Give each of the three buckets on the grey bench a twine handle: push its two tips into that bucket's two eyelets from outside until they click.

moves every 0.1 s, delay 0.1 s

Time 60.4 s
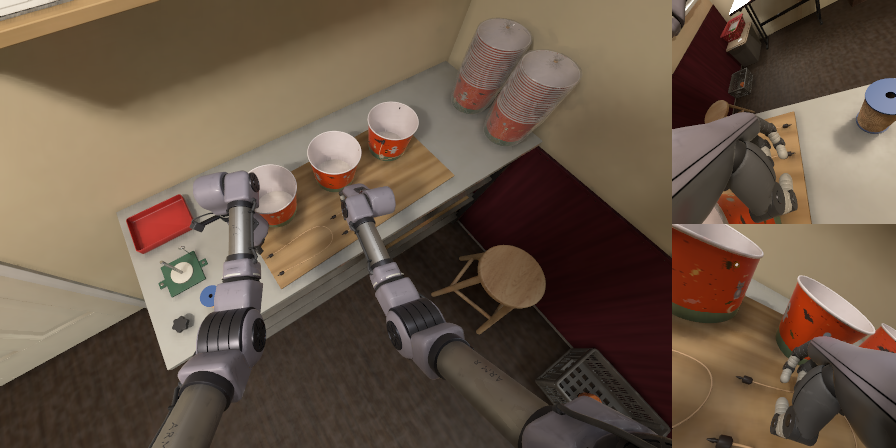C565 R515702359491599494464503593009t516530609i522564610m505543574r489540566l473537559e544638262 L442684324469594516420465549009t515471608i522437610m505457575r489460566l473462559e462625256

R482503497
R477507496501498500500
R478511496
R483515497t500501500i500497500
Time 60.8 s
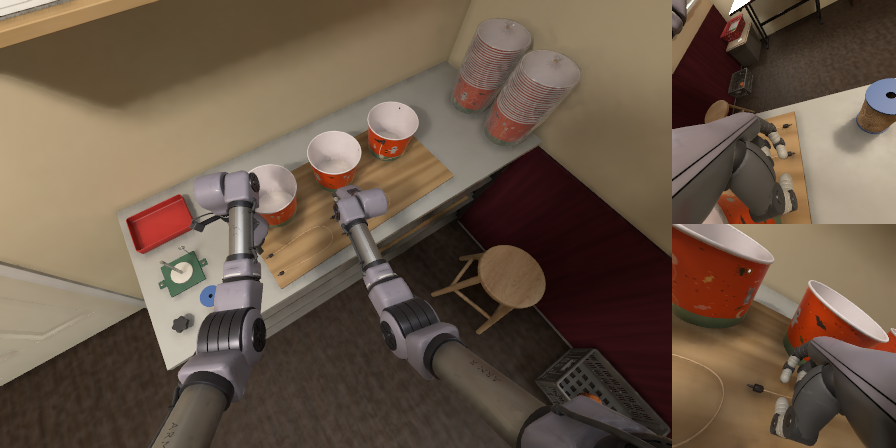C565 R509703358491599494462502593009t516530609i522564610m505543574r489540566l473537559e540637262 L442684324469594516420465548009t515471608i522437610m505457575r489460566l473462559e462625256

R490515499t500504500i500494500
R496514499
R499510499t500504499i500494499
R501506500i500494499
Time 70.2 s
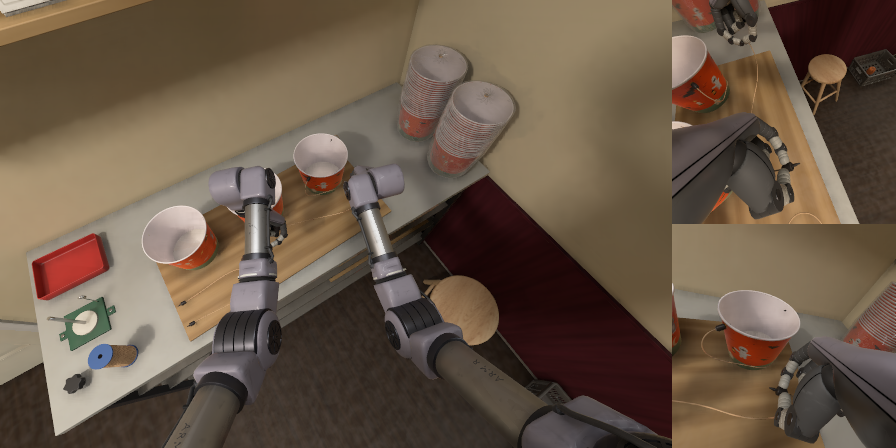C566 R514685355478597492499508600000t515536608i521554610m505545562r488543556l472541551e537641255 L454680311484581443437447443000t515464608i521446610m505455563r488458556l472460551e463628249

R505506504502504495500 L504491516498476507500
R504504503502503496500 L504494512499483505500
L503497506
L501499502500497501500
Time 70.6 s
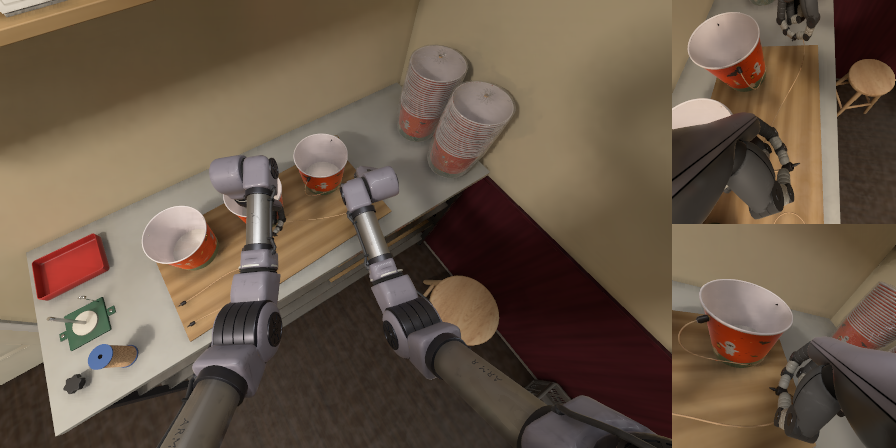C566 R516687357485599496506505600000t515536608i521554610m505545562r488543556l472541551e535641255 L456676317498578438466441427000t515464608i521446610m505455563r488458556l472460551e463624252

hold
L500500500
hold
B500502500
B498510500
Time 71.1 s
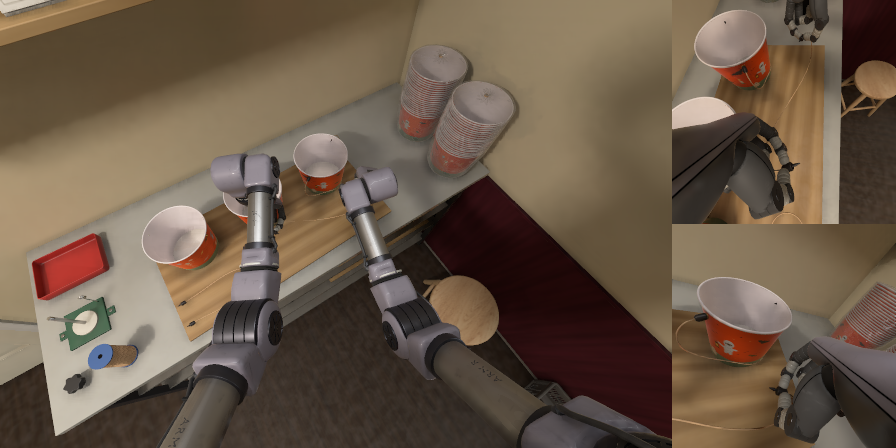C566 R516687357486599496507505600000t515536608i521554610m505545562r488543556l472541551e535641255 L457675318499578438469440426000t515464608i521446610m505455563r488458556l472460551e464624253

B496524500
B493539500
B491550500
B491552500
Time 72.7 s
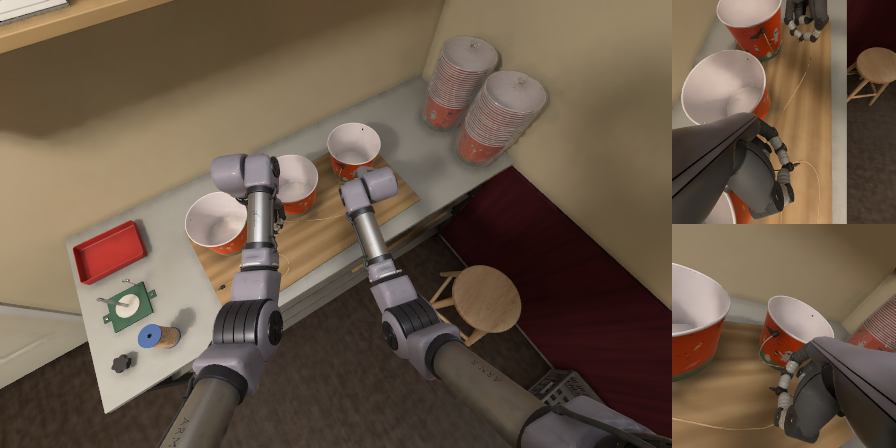C564 R519684364486599496508505600000t515536608i521554610m505545562r488543556l472540551e537638262 L459672325499578438468440426000t515464608i521446610m505455563r488457555l472459551e465621260

hold
hold
hold
hold
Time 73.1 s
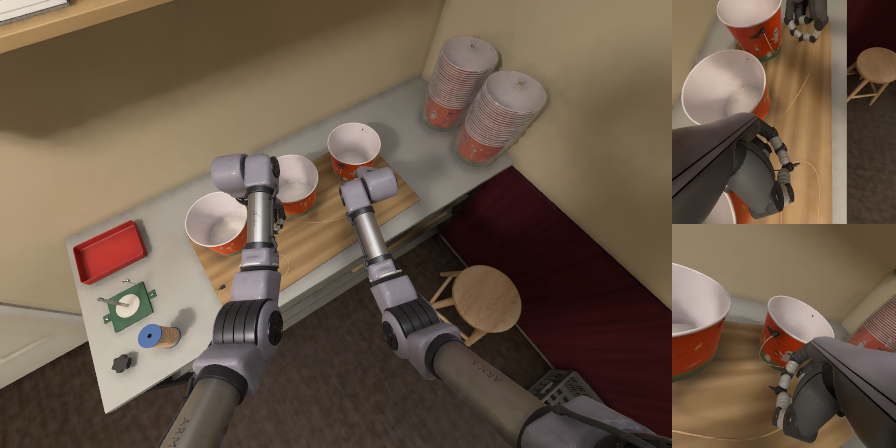C564 R519684364486599496508505600000t516536608i521554610m505545562r488543556l472541551e537638262 L459672325499578438468440426000t515464608i521446610m505455563r488457555l472459551e466621260

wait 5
R497499502501500500500 L498500506502497502500
R493497504502500500500 L494500513506492504500
R487494508504500500500 L488499524511485507500
R482492511505501500500 L483499532515479510500
R479490514506501500500t507523487 L479498537519476510500
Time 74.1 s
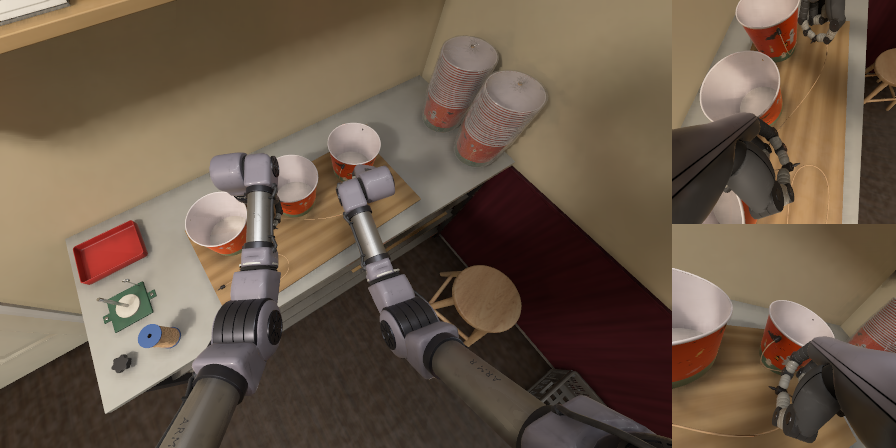C564 R516683366486599499508502600000t516536608i521554610m505545562r488543556l472541551e536637262 L457673330501583444480445419000t515464608i521446610m505455563r488457555l472459551e465621260

R479490515506500500500 L478498538521475510500
R479490515507500501500 L477499537523474509500
R479491515507500502500 L478501536525476507500
R479493515507499502500 L479505535527477505500
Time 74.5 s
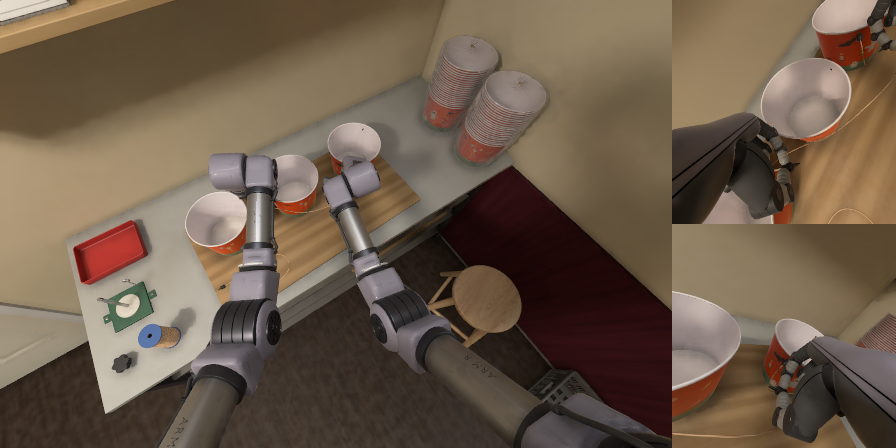C564 R508679372485599508508493599000t516536608i521553610m505545562r488543556l472541551e531633265 L448672347505595470518470406000t515464608i521446610m505455563r488457555l472459551e465621260

R478495514507499502500 L482508533528479504500
R480495513507499502500 L485508528528482502500
R483496512506499502500 L489507522526486500500
R489498509505499502500 L493506513519492498500
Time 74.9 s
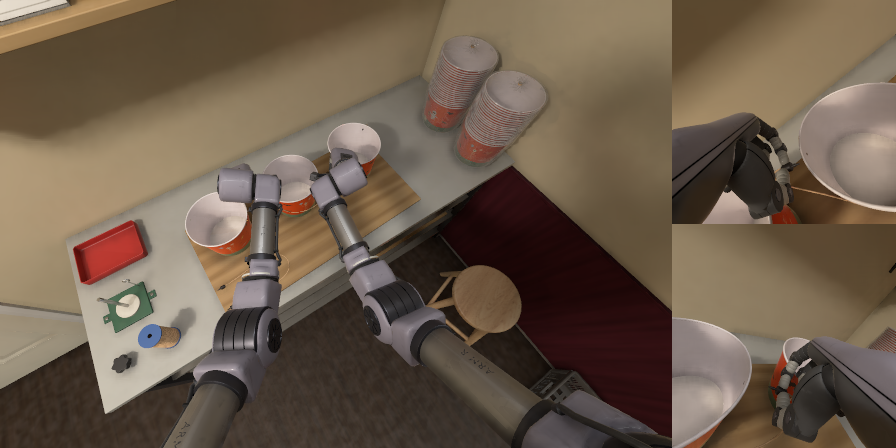C564 R499676379482597517507484598000t516536608i521553610m505545562r488543556l472541551e527629269 L440674362503600509546506411000t514464608i521446610m505455563r488457555l472459551e465625257

R494499505 L497503507511496498500
L499502503506498499500
R499499500501500500500 Lt507477486i499523479
R500500500
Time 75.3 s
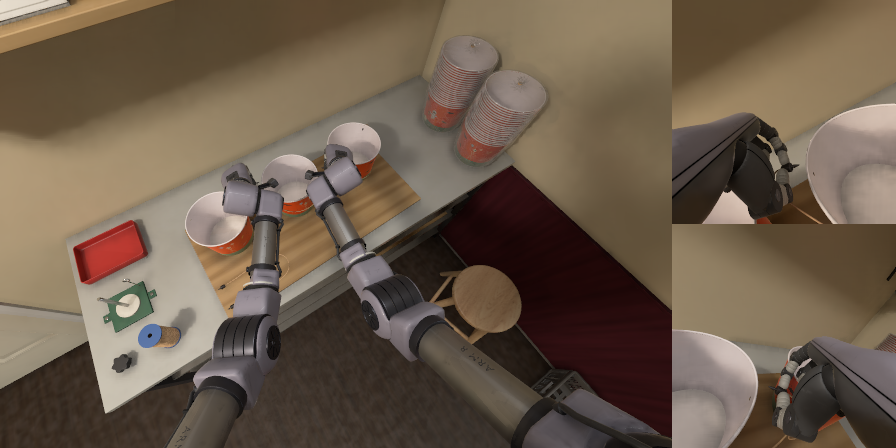C564 R495676382481596521507480598000t516536608i521553610m505545562r488543556l472540551e527627270 L438676367504596527553521418000t514463608i521446610m505455563r488457555l472459551e464628254

L500500499
hold
hold
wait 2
R499502500500498500500 L500502501498500500500
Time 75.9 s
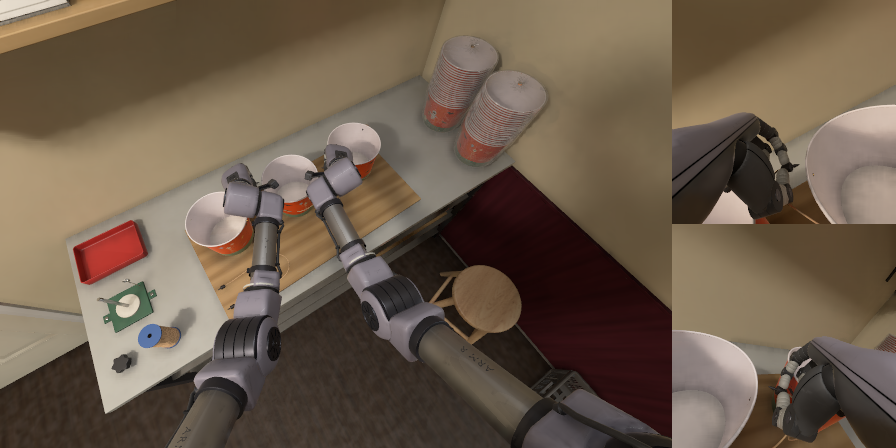C564 R495676381481596522507479598000t516536608i521553610m505545562r488543556l472541551e527627270 L439676367504596528553522418000t514463608i521446610m505455563r488457555l472459551e464628254

R499505500501495499500 L499504501496499501500
R498510500502493497500 L498508501494498501500
R498513500502492496500 L498512501493498501500
R497514500501494498500t506523487 L499513501495498500500
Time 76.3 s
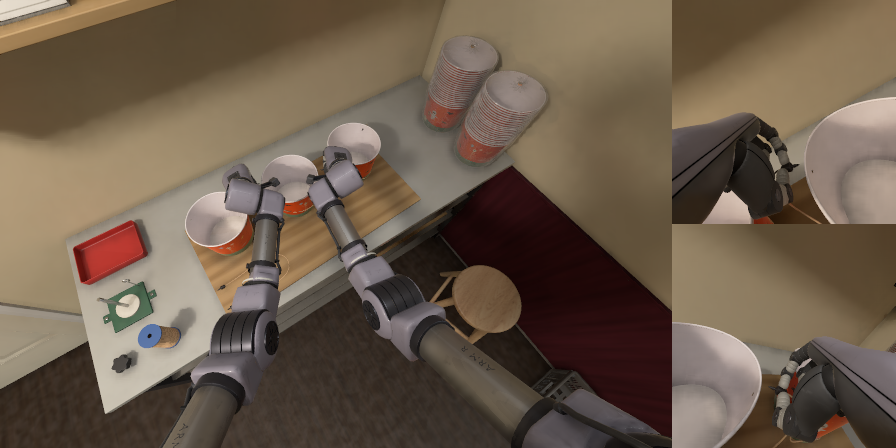C564 R495679381482596522499478597000t516536608i521553610m505545562r488543556l472540551e527628270 L438679367503598522555517418000t514463608i521446610m505455563r488457555l472459551e463626256

R497511500 L501511501497499500500
R496508498500499500500 L504508501
R494504498 L505504501
R493501499 L506501502
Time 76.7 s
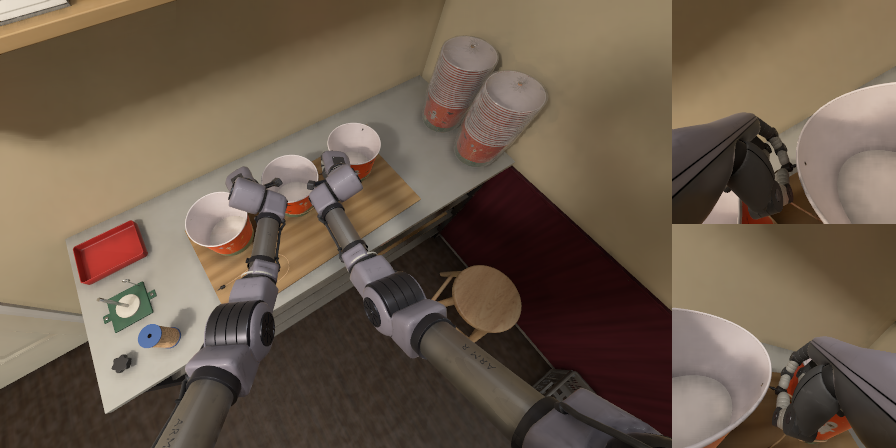C564 R493683381482596522495477597000t516536608i521553610m505545562r488543556l472540551e528627272 L439683367502598518556514418000t514463608i521446610m505455563r488457555l472459551e462622259

R494499499 L506500502
R496500499 L505500501
R498501499 L503500500
R498500499
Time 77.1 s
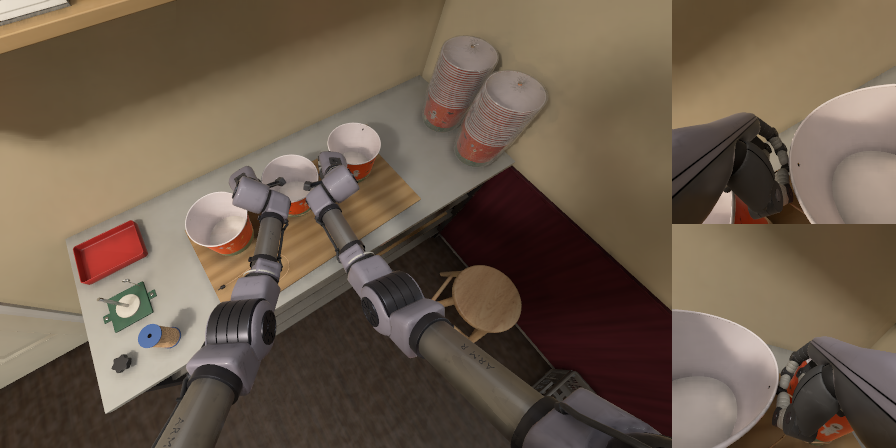C564 R491683381482596522495477597000t516536608i521554610m505545562r488543556l472541551e526626272 L441683367502598518556514418000t514463608i521446610m505455563r488457555l472459551e463621260

hold
hold
R500500500
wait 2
R499500500 L502500501500499500500
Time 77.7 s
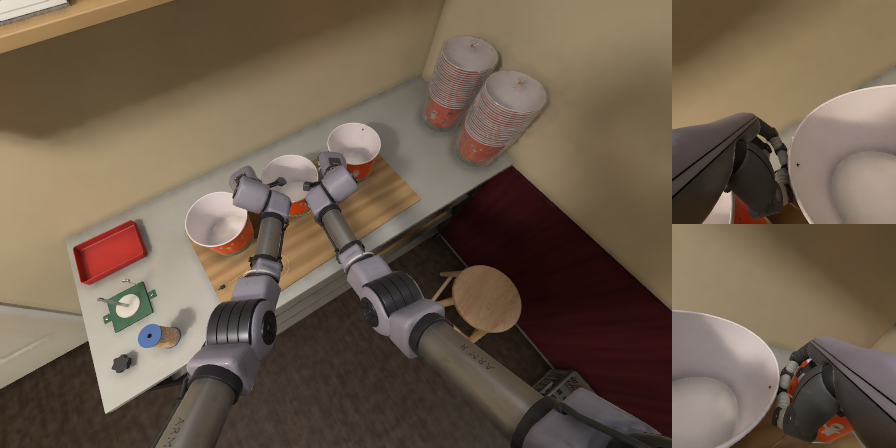C564 R491683381482596522495477597000t516536608i521553610m505545562r488543556l472541551e526626272 L441683367502598518556514418000t514463608i521446610m505455563r488457555l472459551e463621260

R497500499500501500500 L503500501500498500500
R495500498500503500500 L506500501500497500500
R493500497500504500500 L507500501500497500500
R492500497500504500500 L507500501500497500500t508478486i498523478
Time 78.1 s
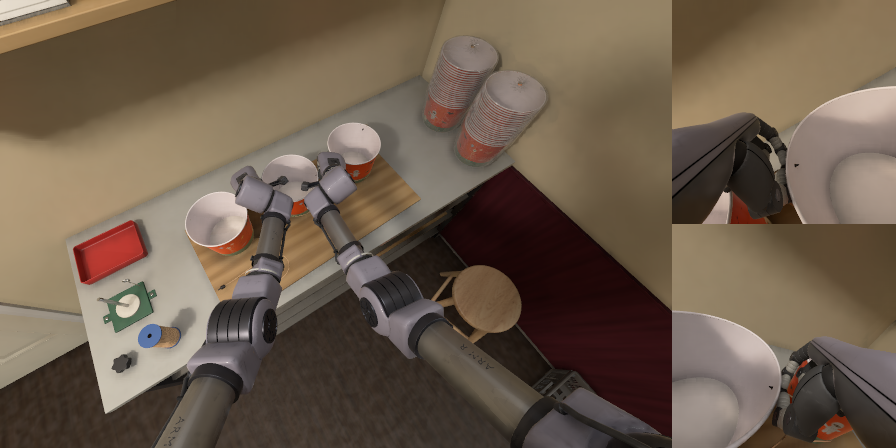C564 R490683380483596522497477597000t516536608i521554610m505545562r488543556l472540551e526626271 L442683368502598518558514420000t514463608i521446610m505455563r488457555l472459551e463621261

R493500498 L506500501
R495500498500501500500 L504500501500499500500
L504500501
hold
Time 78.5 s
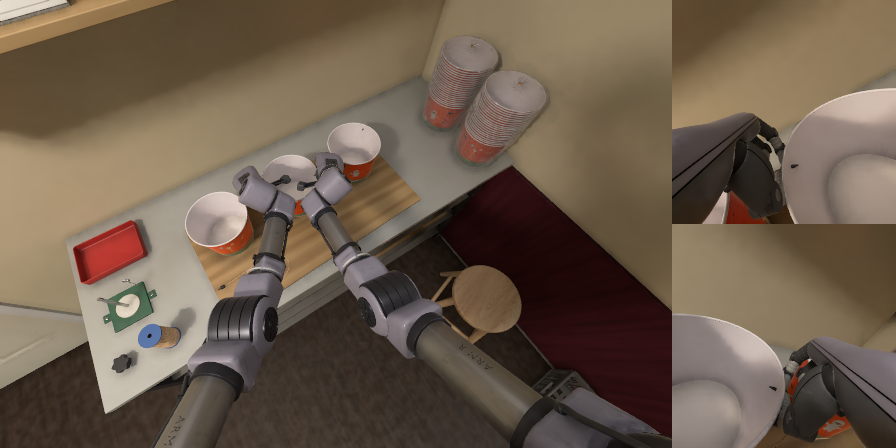C564 R489683380484596523500477597000t516536608i521554610m505545562r488543556l472540551e525625272 L443683368501598518560514421000t513463608i521446610m505455563r488457555l472459551e464620261

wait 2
R497500499 L502499500
R499500499 L500499499
R500500499 L499500499
R502500499 L498500499
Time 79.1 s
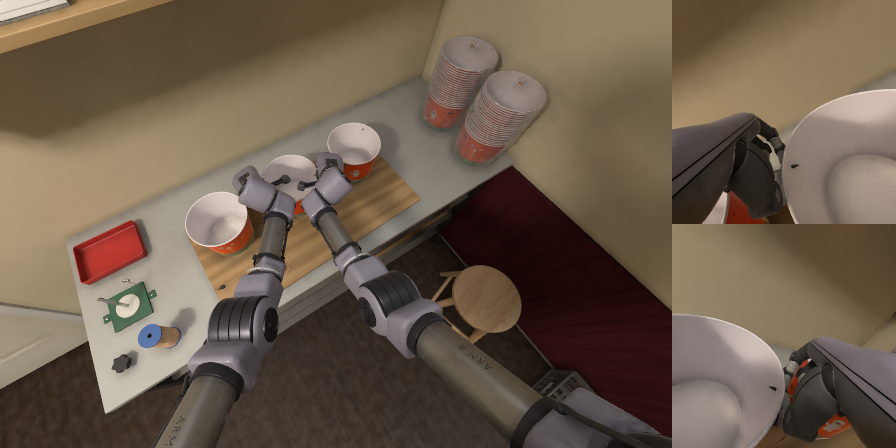C564 R489683380483596523500477597000t516536608i521554610m505545562r488543556l472541551e525625271 L443683368502598518560513421000t514463608i521446610m505455563r488457555l472459551e464620261

R502500500
hold
Rt505522487
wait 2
R501501500t503512494i499487490 Lt505488494i499513490
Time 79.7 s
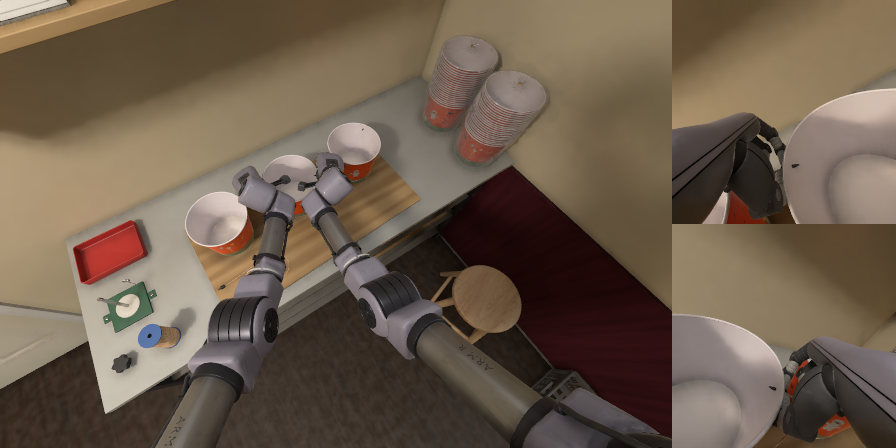C564 R489683380483596523500477597000t516536608i521553610m505545562r488543556l472541551e525626271 L443683368502598518560514421000t514463608i521446610m505455563r488457555l472459551e464620261

R500501500t501500500i500499500 L499500500t500499500i500501500
Rt500499500i500501500 Lt500501500i500499500
Rt500499500
Rt500499500i500501500 Lt501501500i500499500
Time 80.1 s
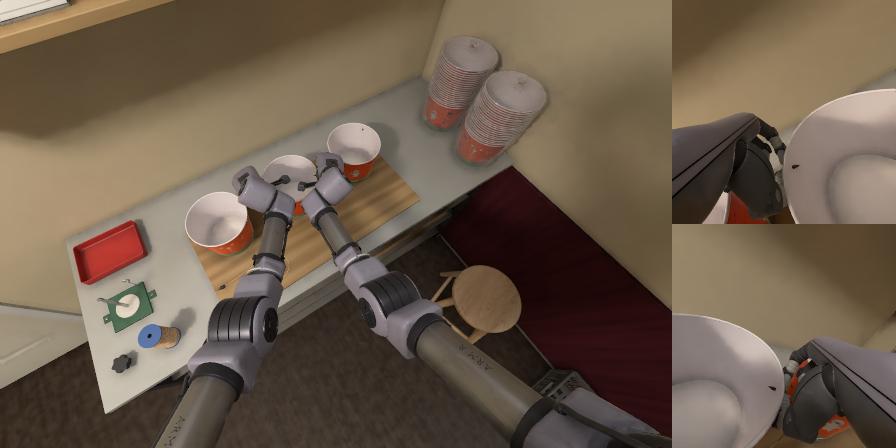C564 R489683380483596523500477597001t516534608i522555610m505545562r488543556l472540551e525625271 L443683368501598518560514421000t513465608i522445610m505455563r488457555l472459551e464620261

R501499500 L499499499t501501500i500499500
R504496501t500495500i500505499m500500501 L496496499t501505500i501495500m500500501
R507492501t500491501i501510499m500499505r500498504l500499504 L494492498t501509501i501490499m500501505r500502505l500502504
R508485501t500494500i501508499m500499506r500499505 L493485497t501506500i501492499m500502507r500501505l500501504
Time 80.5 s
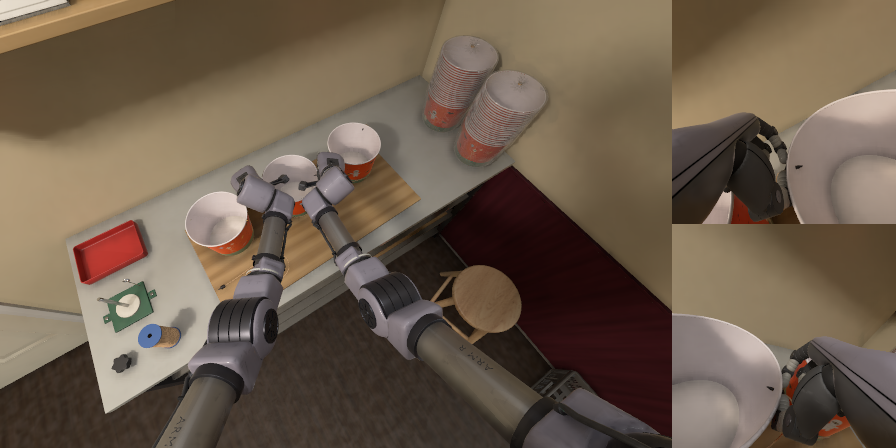C564 R491682380483596523500477597005t516531608i522558610m505545563r488543556l472540551e525626271 L442682368501598518560514421004t514468608i522442610m505456564r488457556l472460551e464620261

R506480499t499498500i500504500m500500506r500499505l500499504 L495481497t501502500i501496500m500501507r500501505l500501504
R503482499t500502499m500500506r500499505l500499504 L498482498t501498499m500500506r500501505l500501504
R501488499t500503500m500500505r500499505l500499504 L499488499t500498500i500501500r500501505l500501504
R501494500t500502500i500499500m500499504r500499504l500499504 L500493499t500499500r500501504l500501503
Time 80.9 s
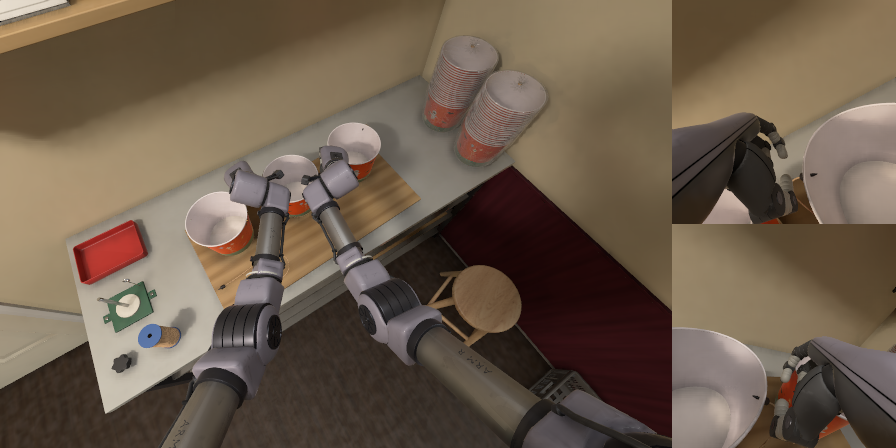C564 R493675380483596523500477597011t516528608i522564609m505544571r489541563l473539556e525628269 L440675366501598518560514421010t515471608i522436610m505457572r489459563l473462557e465623258

Rl500499502
Rr500499501l500499501 Lm500500501
hold
L500500501
hold
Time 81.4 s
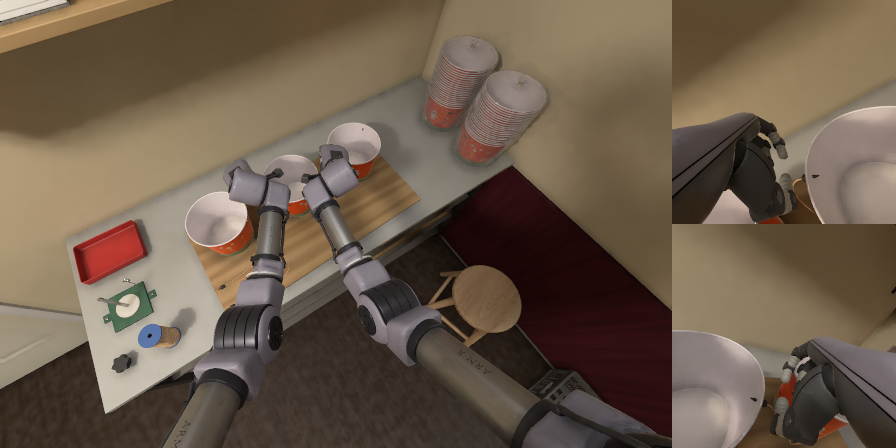C564 R493674380483596523500477597009t516530609i522563609m505543574r489540566l473538559e525628268 L440674366501598518560514421009t515471608i522437609m505457574r489460565l473462559e465623258

R502500499 L499499499499501501500
R505500498500501500500 L497499495496504503500
R511502495499501499500 L496497489491508505500
R517503493497501499500 L494495482485514508500
